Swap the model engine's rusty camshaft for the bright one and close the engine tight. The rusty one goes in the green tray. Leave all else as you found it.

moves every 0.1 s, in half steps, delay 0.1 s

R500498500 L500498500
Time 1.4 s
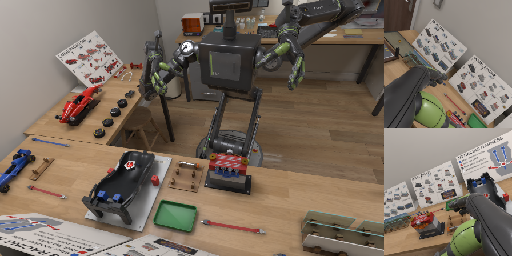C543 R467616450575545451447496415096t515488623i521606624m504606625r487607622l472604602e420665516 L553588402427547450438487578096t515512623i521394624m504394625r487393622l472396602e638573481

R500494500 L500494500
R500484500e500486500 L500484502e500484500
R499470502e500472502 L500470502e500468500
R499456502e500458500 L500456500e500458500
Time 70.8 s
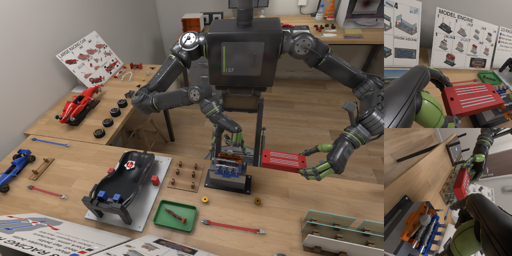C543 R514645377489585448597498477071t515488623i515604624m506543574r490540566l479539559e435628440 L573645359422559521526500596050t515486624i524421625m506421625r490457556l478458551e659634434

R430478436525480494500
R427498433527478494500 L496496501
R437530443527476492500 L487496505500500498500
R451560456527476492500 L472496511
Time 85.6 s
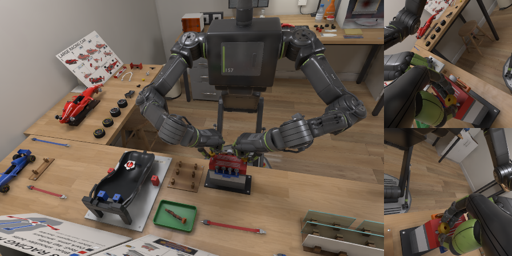C543 R501649378512599499585490552017t515531624i524564625m507563625r490543556l478542551e447622426 L530649371488599503577511438017t515467623i524436625m507435625r490457556l478459551e611624392

R502510501 L500510502
R500508502500504500500 L500508502500504500500
R501502504500524500500 L500504502500522500500e477488491
R501500504500544500500t502510497 L500500498500544500500
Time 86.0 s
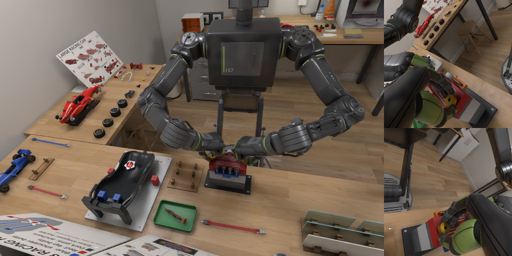C543 R501652378511599499586491549017t515531624i524564625m507563624r490543556l478542551e445623428 L530651371488599503575511435017t515467623i523436625m507435625r490457556l478459551e610624392

R501502504500554500500t503512496i499494498m499497499 L500500498500554500500
R501500504500552500500t504513496i499493498 L500500498500552500500
R501500504500532498500t504514496m500496499 L500498500500532500500
R502500501500512498500
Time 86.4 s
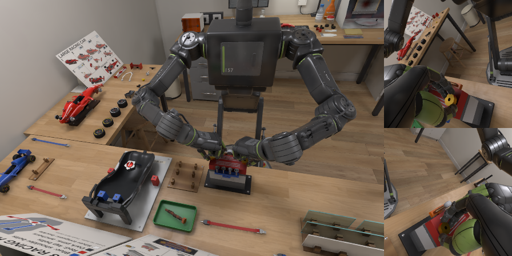C543 R501652378510599495598491515017t515532624i524564625m506563625r490543556l478542551e438626435 L530651371490599508547512413016t516467623i524436625m507435625r490457556l478459551e599620389

Ri498492498
hold
Rt502510497i499494498m500498499 L502500501t499492498i499505499m500505498
Rt501503499i500498499m500499499 Lt500497500i500502500m500502500
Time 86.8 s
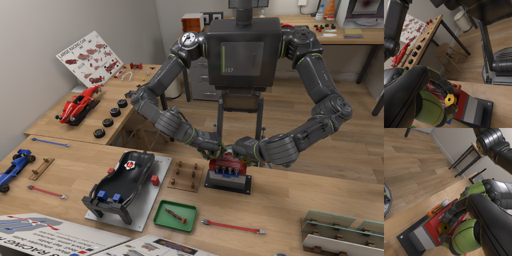C543 R501652378510599495599490513016t515531624i524564625m506562625r490543556l478542551e438626435 L530651371490599508546512412017t516467623i524436625m507435625r490457556l478459551e599620389

Rt500499500i501501500m500501500 Lt500501500i500499500m500499500
Rt500497500i500503500m500503500 Lt500503500i500497500m500497500
Rt500496500i500505500m500506500 Lt500504500i500496500m500496500
hold
Rt500497500i500502500r500499501l500499501 Lt500503500i500499500r500501501l500500501
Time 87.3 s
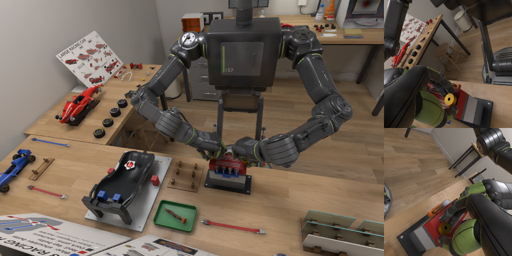C543 R501652378510599495599490513025t515527624i524568625m506566624r490543556l478542551e438626435 L530652370490599508546512412024t516470624i524432625m507431625r490457556l478459551e599620389

Rt500498500i500501500m500502500r500499502 Lt500504500r500502504l500501503
Rt500498501m500502501r500498506l500499504 Lr500501503l501503504
Rr500499504l501497505 Lt499503501i500499500r500501506l501502505
Rt500499500l501498506 Lr500501505l500501503
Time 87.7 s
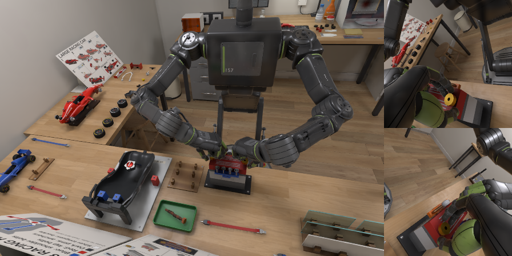C543 R501652378510599495599490513030t515525624i524569625m506570625r490541560l478541553e438626435 L530652370490599508546512412028t516474624i524431625m507430625r490459559l478461554e599620389

Rr500498503 Lr500500504l500500502
R500496502500496500500r500498503l500501503 L500496502498498500500t500501500r500500502l501500502
R501494504499476496500r500499503l500500502 L497494505497478503500r500500502l501500502
R501494506496458493500r500500502 L494492512497458505500
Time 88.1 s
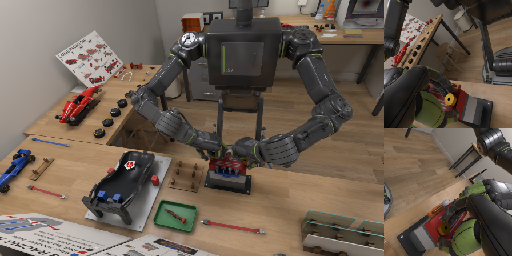C543 R501652378511599495598490517031t515524624i524569625m506570625r490539563l478539559e439626434 L530651370489599506548511413031t515476625i524430625m507430625r490459564l479461558e601621390

R497498523497468495500 L495492524499468502500l500500502
R488502536r500501501 L492492528r500500501
R474504512r500501501 L472494504
R474504475 L459496473t501496499
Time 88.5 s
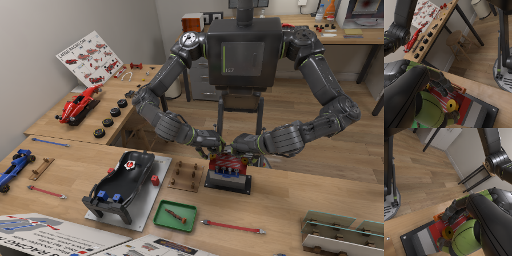C543 R499652382515599496593488534031t515524624i524569625m506570625r490540565l478539559e438626435 L528650374487599503563511423036t515482625i524430625m507430625r490459566l478461560e605623391

R498498449 L478500458t499492499
R525492441 L517506459
R545488463i498497500m499491498 L551508488t500499500e540500503
R549488501i497492499m500497499 L565508522499500502500t500501500
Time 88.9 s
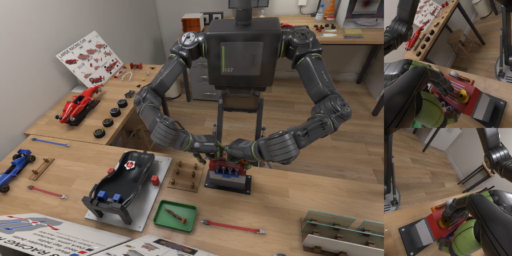C543 R500651372515599496593487534033t515524624i525573625m507571626r490540566l478539559e446623428 L527651366487599504563511423030t515475624i524430625m507430625r490459566l478461560e603621390

R529492547i499498500m500499500 L551502552
R502496571m500501500 L527494562i500508499
R471504562i500501500 L486490544m500506498
R454510541t509506500 L450488516i500501500m500501499
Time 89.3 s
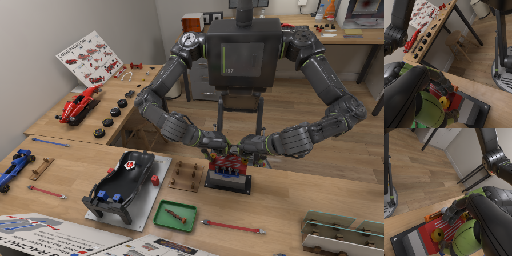C543 R504651381514599495593488534039t507515624i523569625m506569625r490540566l478539559e439626434 L534651375486599503563511423031t515476624i524430625m507430626r490459566l478461560e612625392

R456508498t507508500 L438490481
R469504456502500500500t502502500 L448494453i500499500m500499500
R504498436 L477502444
R528494436t499499500 L515508458t494492499
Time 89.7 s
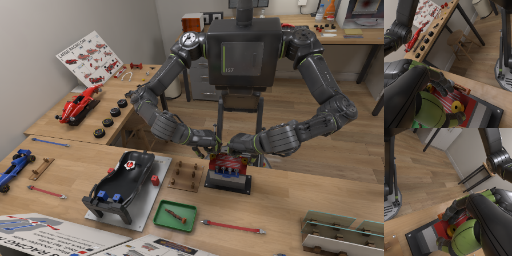C543 R497652379515599496593487535034t516524624i523570625m507577627r490540566l478539559e441625432 L524650370486599503563511423034t517480625i524430625m507430625r490459566l478461560e600621390

R543488465i499496500m499493499 L551508490t498498500
R548486505i499493499m500498500 L565506524t500499500
R530490549i500498500m500500501 L551502552t501501500e565514516
R502498569m500501500e466526539 L526496560i500508499m500501500
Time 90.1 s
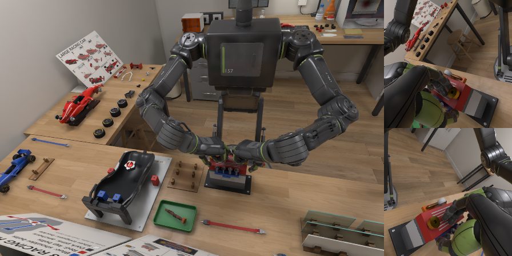C543 R505651374515599496593487534031t515524624i523569625m506569625r490540566l478539559e444624429 L532652369486599503563511423035t514476624i524426626m506425626r490459566l478461560e610624392

R471506560i500501500 L486490544i500503500m500506499
R454512541t508507500 L451488518i500501500m500502500
R454508498t506509500 L438488481
R470504458t501503500 L448494453m500499500
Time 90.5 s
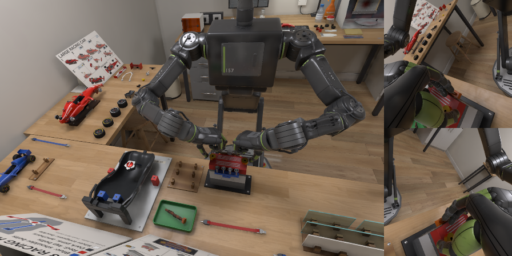C543 R499652384514599496593488534033t515523624i524570625m506570625r490540566l478539559e438627436 L528650376487599503563511423034t521480625i524431625m506431625r490459566l478461560e606623391

R504498436t499500500 L477502444t491493499
R528492434t499499500 L515508458t494492499
R543488465i499496500m500493498 L551508488t498498500
R549486507i499493500m500498500 L565506522t500500501
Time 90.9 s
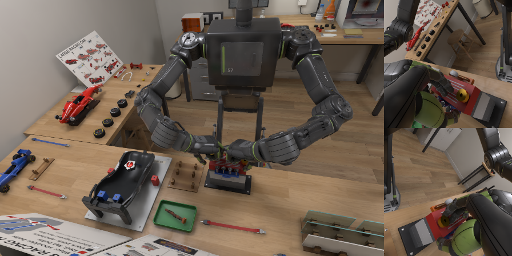C543 R501652372515599497593487534033t515524624i524573626m506571625r490540566l478539559e446624428 L526651366487599504563511423031t514476624i524431625m506430625r490459566l478461560e603622390

R530490549i500498500 L551502552t501501500e565516516
R502498569 L527496562i500508499m500501500e548510513
R471504560 L488492544m501506499
R454510541t509507500i500501500 L450488516i500500501m500502500
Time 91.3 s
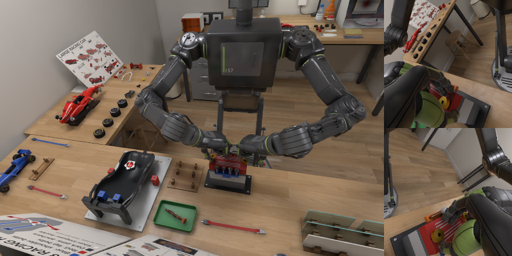C543 R504651381514599495593488534039t507515625i524569625m506570626r490540566l478539559e439627434 L534651375486599503563511423031t515476624i524431625m506429625r490459566l478461560e612624393

R454510498t507509499 L438488481i500499500
R470506458t501502500 L448494454m500499500
R504498436 L477502446t491492500
R528492434 L517508457t495492499
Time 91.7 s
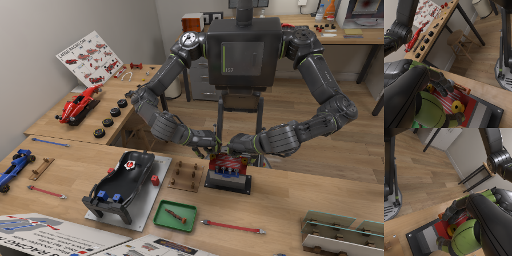C543 R497653379515599496593487535034t516524624i524570626m507577627r490540566l478539559e441625432 L523650370486599503563511423034t517480625i524430625m506430625r490459566l478461560e600621390

R543488465i499496499m499493498 L551508488t499498500
R548486505i498492499m500499499 L565506522
R530490549i500498500 L551500552t501501500
R502498571 L527496562i500509499m500501500e546510512
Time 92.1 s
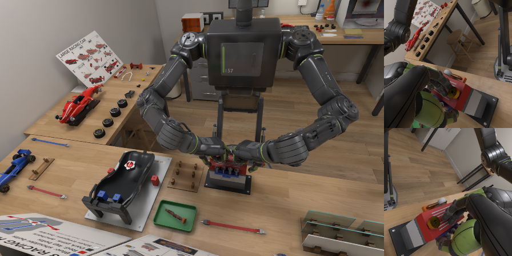C543 R505651374515599496593487534031t515524625i523569625m506569625r490540566l478539559e444625429 L532652369486599503563511423035t514476624i524425626m506425626r490459566l478461560e610624392

R471504560i500501500 L486490544i500503500m500506499
R454510541t509507500 L451488518m500502500
R454508498t506509499 L438490481i500499500
R469504456t501502499 L448494453m500499500
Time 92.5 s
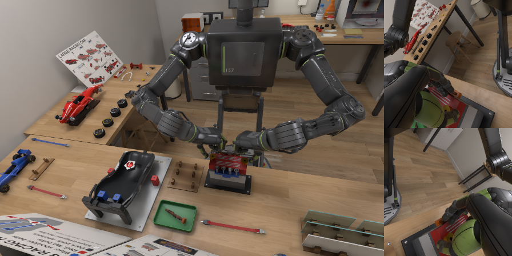C543 R499652384514599496593488534032t515523625i523570625m506570625r490540566l478539559e437626436 L528650376487599503563511423034t521480625i524431625m506431625r490459566l478461560e606623391

R504498436 L477500446t491493499
R528494436t499499500 L517508457t494492499
R543488465m499493499 L551508488t499498500
R548486505i499493499m500498500e520506489 L565506524
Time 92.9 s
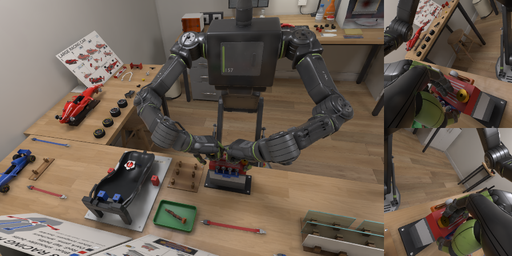C543 R501652372515599497593487534033t515524624i524573626m506571625r490540566l478539559e446623428 L527651366487599504563511423031t514475624i524430625m506430625r490459566l478461560e603621390

R530490549i500498500 L551502552t501501500
R502498571m500501500 L527496562i500508499m500501500
R471504560i500501500 L486490544i500503500m501506499
R452510542t509507500 L450488516i500501500m500502499
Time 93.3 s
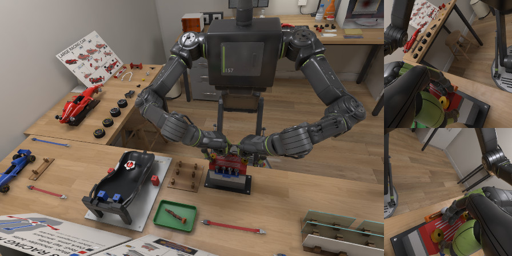C543 R504651381514599495593488534040t507515624i524569625m506570625r490540566l478539559e440627434 L534652375486599503563511423031t515476624i524430625m506429626r490459566l478461560e612625393

R454510498t507509500 L438490481
R470506458t502502500 L448494453i500499500m500499500e432472483
R504498436 L477502444t491493499
R528492436t499499500m499496499 L515508458t494492499
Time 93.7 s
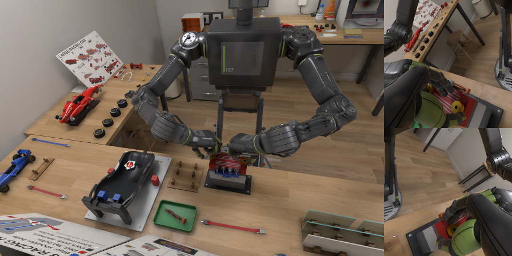C543 R497653379515599497593487535034t516525624i524570625m507577627r490540566l478539559e442625432 L524650370486599503563511423034t517479625i524430625m506430625r490459566l478461560e600621390

R545488465m499492498 L551508490t499498500
R548486505i499492499m500498500 L565506524
R529490547i500498500 L551502552t501501500
R500496570 L526496560i500508499m500501500
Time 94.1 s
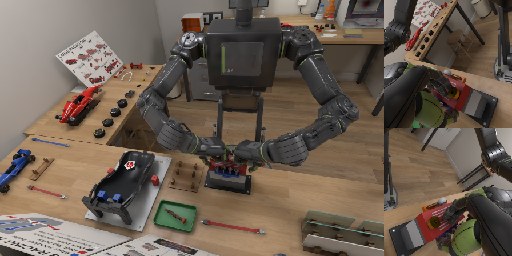C543 R505651374515599496593487534031t515524624i524569625m506570625r490540566l478539559e445625429 L532652369486599503563511423035t514476624i524426626m506425626r490459566l478461560e610624392

R471504562 L486490544i500503500m500506499
R454510541t509507500 L450488516i500501500m500502500
R454510498t506508499 L438490481
R470506458t501502500 L448494454m500499500e434472482
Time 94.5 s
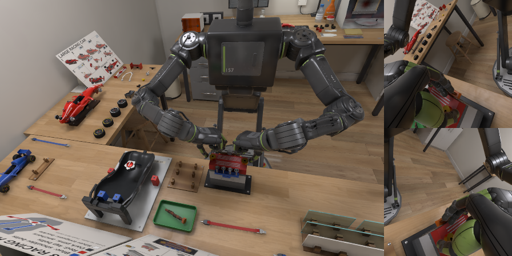C543 R499652384514599496593488534032t515523624i524570625m506570625r490540566l478539559e437627436 L528651376487599503563511423034t521480625i524431625m506431625r490459566l478461560e605624391

R503498442 L480500451t491493500
R525492449t499499500 L517506467t494492499
R525490486m499492498 L533504501t499498500
R516492523i498494499m500498499 L527498529
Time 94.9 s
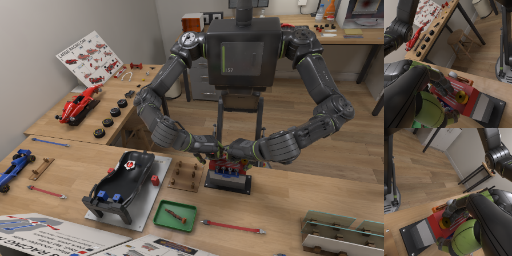C543 R500652374515599497593487534033t515524624i525574626m506570626r490540566l478539559e444624430 L526651367486599503563511423030t514476624i524431625m506430625r490459566l478461560e603622390

R505496530i499496499 L513496530t501501500
Ri500499500m500501500
R499498504
Ri500501500
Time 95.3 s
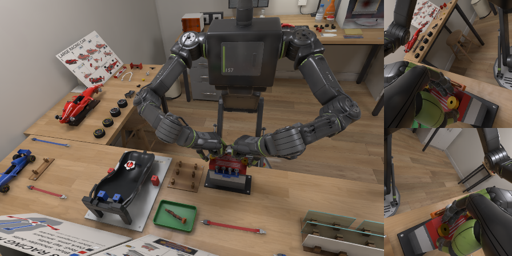C543 R501652378515599496593488534030t515524624i523569625m506569625r490540566l478539559e441625432 L529651372486599503563511423031t515476624i524431625m506430625r490459566l478461560e606623391

hold
hold
hold
hold
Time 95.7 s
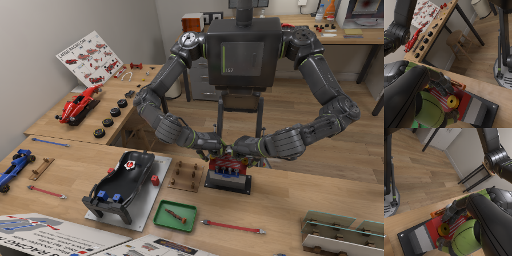C543 R501652378515599496593487534031t515524624i523570625m506570625r490540566l478539559e441625432 L529651371486599503563511423031t515476624i524431625m506430625r490459566l478461560e606623391

L502496501
hold
hold
hold
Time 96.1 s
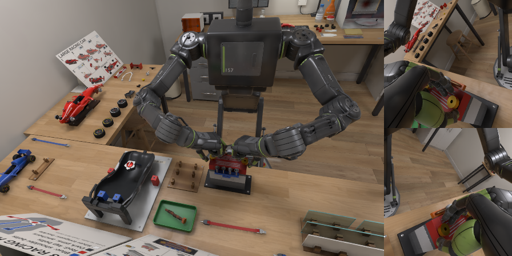C543 R501652378515599496593487534031t515524624i523570625m506570625r490540566l478539559e441625432 L529651371486599503563511423031t515476624i524431625m506430625r490459566l478461560e606623391

R495500522 L498496519
R486502536500500502500 L492494528
R476504514 L474494504
R476502477 L459496475t502495500
